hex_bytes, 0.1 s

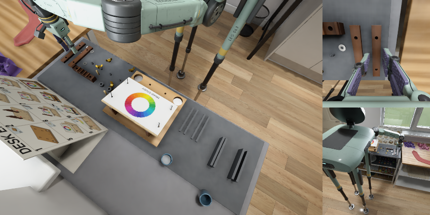R -403 556 525, 0 100 0, -84 0 54, 32. Base. Camera 1375, 4 92 38, 100 -5 0

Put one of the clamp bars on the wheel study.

8067F981D800800800BBB800800800
